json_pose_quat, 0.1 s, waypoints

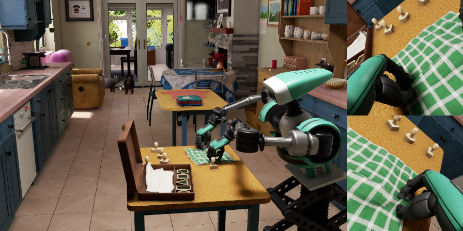R 447 -387 16, 0 10 -100, 99 13 1, 11, tips 16 32 125, 24 56 126, 6 59 125, -10 40 66, -22 39 59. L 424 -198 16, 0 -11 -99, -100 4 -1, 11, tips 15 -31 125, 24 -53 126, 6 -59 125, -10 -40 66, -21 -40 60. Base. Camera 881 1632 714, -13 -96 -24, -99 13 0
{"right": {"position": [0.447, -0.387, 0.016], "rotation": [0.032, -0.660, -0.750, -0.037], "gripper": 0.011, "thumb": [0.016, 0.032, 0.125], "index": [0.024, 0.056, 0.126], "middle": [0.006, 0.059, 0.125], "ring": [-0.010, 0.040, 0.066], "little": [-0.022, 0.039, 0.059]}, "left": {"position": [0.424, -0.198, 0.016], "rotation": [0.037, 0.690, -0.722, 0.040], "gripper": 0.011, "thumb": [0.015, -0.031, 0.125], "index": [0.024, -0.053, 0.126], "middle": [0.006, -0.059, 0.125], "ring": [-0.010, -0.040, 0.066], "little": [-0.021, -0.040, 0.060]}, "base": [0.000, 0.000, 0.000]}

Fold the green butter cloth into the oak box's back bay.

{"right": {"position": [0.446, -0.388, 0.012], "rotation": [0.036, -0.662, -0.748, -0.036], "gripper": 0.000, "thumb": [0.015, 0.040, 0.124], "index": [0.024, 0.048, 0.125], "middle": [0.006, 0.052, 0.125], "ring": [-0.010, 0.040, 0.065], "little": [-0.021, 0.039, 0.059]}, "left": {"position": [0.425, -0.198, 0.012], "rotation": [0.036, 0.691, -0.721, 0.038], "gripper": 0.000, "thumb": [0.015, -0.038, 0.124], "index": [0.024, -0.047, 0.125], "middle": [0.006, -0.053, 0.125], "ring": [-0.010, -0.040, 0.065]}, "base": [0.000, 0.001, -0.001]}
